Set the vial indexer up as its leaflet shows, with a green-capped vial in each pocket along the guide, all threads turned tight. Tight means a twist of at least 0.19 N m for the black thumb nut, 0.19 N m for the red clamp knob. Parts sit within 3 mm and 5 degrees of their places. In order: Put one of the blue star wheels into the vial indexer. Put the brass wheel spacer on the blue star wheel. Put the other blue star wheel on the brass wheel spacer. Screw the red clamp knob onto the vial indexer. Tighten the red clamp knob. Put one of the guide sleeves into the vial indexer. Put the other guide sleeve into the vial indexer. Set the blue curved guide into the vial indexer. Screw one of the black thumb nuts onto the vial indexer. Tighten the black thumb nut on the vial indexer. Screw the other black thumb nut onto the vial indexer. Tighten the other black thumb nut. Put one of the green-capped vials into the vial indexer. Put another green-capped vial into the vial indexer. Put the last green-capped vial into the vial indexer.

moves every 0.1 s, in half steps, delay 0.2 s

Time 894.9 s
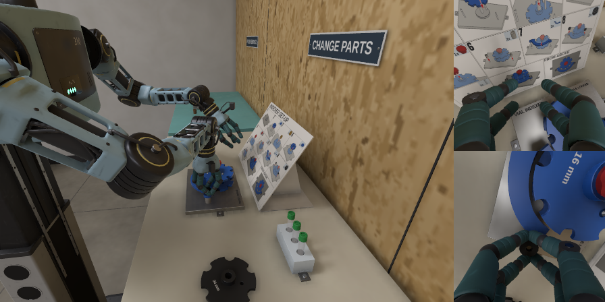C527 R482617412500600500596500529000t519494630i519505630m481506631r481496630e458555339 L507593460562577483474500403031t519524631i519477631m481476631r481523631e400553493

R497500499499654498500e470522511
R499500498499652498500
R497500499500652500500
R499500498500652500500
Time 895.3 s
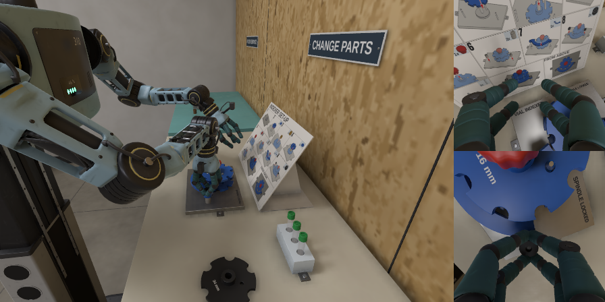C527 R482617412500600500592500460000t519494630i519505630m481507631r481496630e455558340 L507593460562577483474500403031t519524631i519477631m481476631r481523631e400553493

R497500499500648500500
R499500498499632498500
R498500501499608498500e474512516
R500500500499572498500
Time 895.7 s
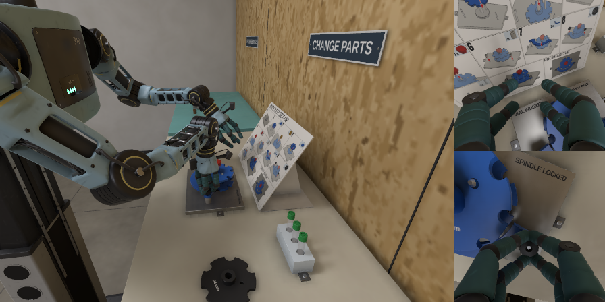C527 R482617412500600501526501403000t519495630i519505630m481507631r481496630e447562343 L507593460562577483474500403031t519524631i519477631m481476631r481523631e400553493

hold
R499498498500516500500
hold
hold
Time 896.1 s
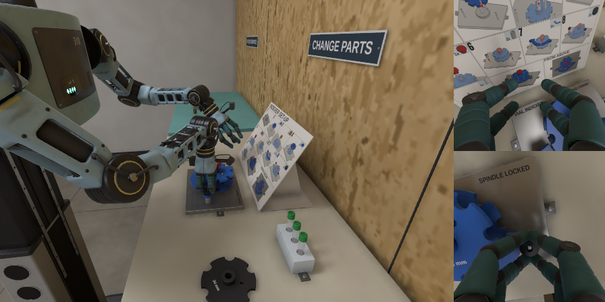C527 R482617412500600500487500401000t519495630i519505630m481507631r481496630e446563344 L506593460562577483474500403031t519524631i519477631m481476631r481523631e400553493

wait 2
Rt499506497i500489494m500487493r500511494
Rt499497500i500501499m500499498r500499499
Rt500491501i500509501m500507500r500490501
Rt500491501i500509501m500508500r500489501
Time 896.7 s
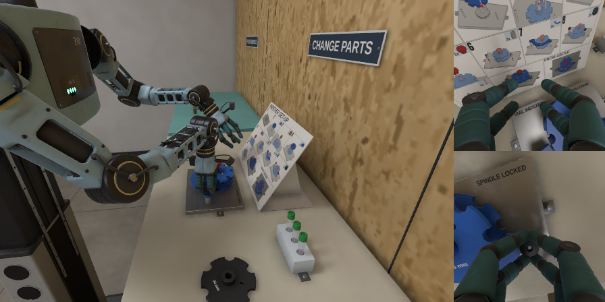C527 R482617412500600500485500401000t519494630i519505630m481507631r481496630e445563344 L507593460562577483474500403031t519524631i519477631m481476631r481523631e400553493

Ri500509501r500490501
R499500498r500492501
Ri500502500r500497500
R497498499500496500500r500499500
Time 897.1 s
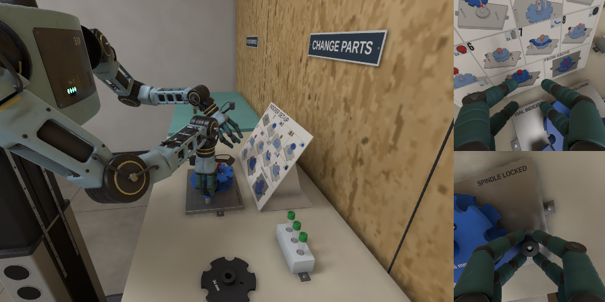C527 R482617412500600500486500401012t519485631i519514631m481514631r481486631e446563344 L507593460562577483474500403031t519524631i519477631m481476631r481523631e400553493

R497494499500474500500r500501500
R497490499500446500500
R498490496500412500500
R498490496502386499500
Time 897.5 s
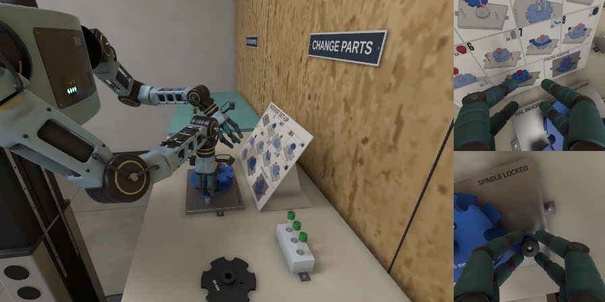C527 R482617412500600500492500400014t519485631i519515631m481515631r481484631e446563344 L507593460562577483474500403031t519524631i519477631m481476631r481523631e400553493

R498492496502368499500e538478482
R498494496500360500500e541474483
R499496498500356500500
R498498496500356500500
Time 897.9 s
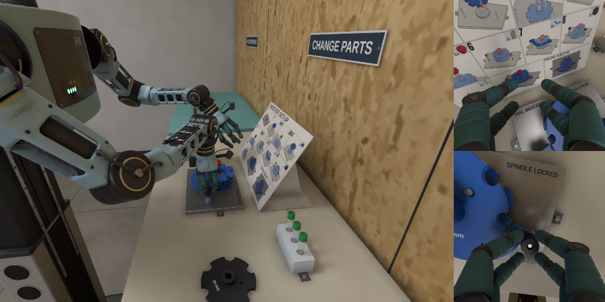C527 R482615412501600500548500412014t519485631i519515631m481515631r481485631e451560341 L507593460562577483474500403031t519524631i519477631m481476631r481523631e400553493

R499498498501356502500
R498498496501356502500
R501498497501356502500
R498500496500356500500e533470494
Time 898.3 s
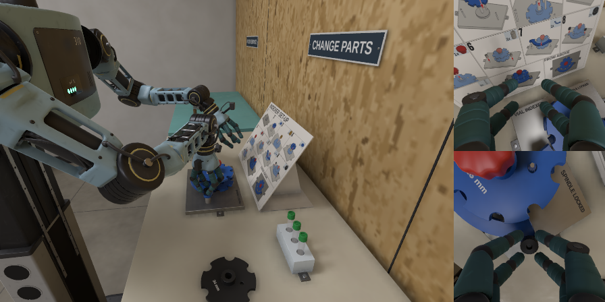C527 R482615412501600500595499470014t519485631i519515631m481515631r481485631e456556339 L507593460562577483474500403031t519524631i519477631m481476631r481523631e400553493

R499500498500356500500
R498498496500356500500
R499498498501356502500
R498498496501356502500
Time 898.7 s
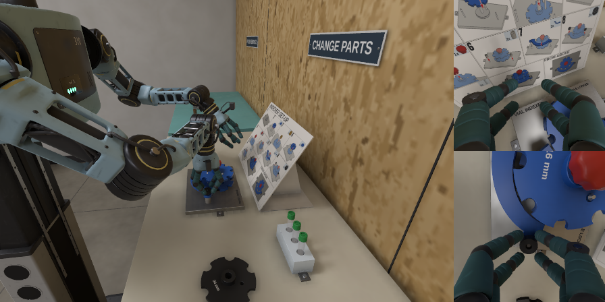C527 R482615412501600500593499536014t519485631i519515631m481515631r481485631e460553338 L507593460562577483474500403031t519524631i519477631m481476631r481523631e400553493

R499502498500356500500
R498504496500360500500
R499508498500378500500
R498508496500400500500t500505500i500496500m500495500r500506500e513480504
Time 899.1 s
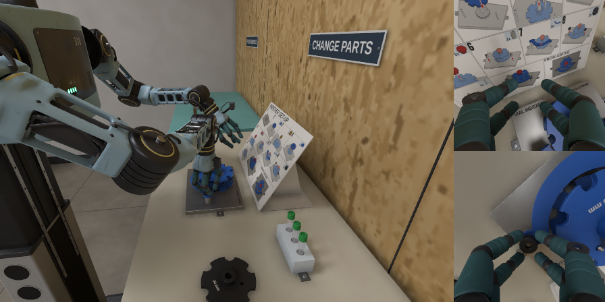C527 R482615412500600500543500590014t519485631i519515631m481515631r481485631e463549338 L507593460562577483474500403031t519524631i519477631m481476631r481523631e400553493

R499506498500434500500
Ri500496500m500495500
Rt500505500i500496500m500495500r500506500
Rt500505500i500496500m500495500r500506500
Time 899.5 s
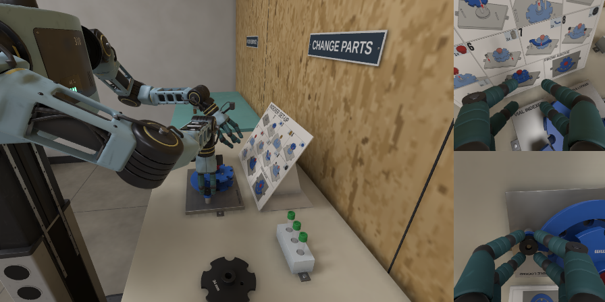C527 R482617412500600500486500599008t519488631i519513631m481512631r481488631e465547338 L507593460562577483474500403031t519524631i519477631m481476631r481523631e400553493

Rt500505500i500496500m500495500
R499500498500504500500t500505500i500496500m500496500
R499500498500526500500i500495500
R499500498500554500500t500504498i500495498m500494497r500507497
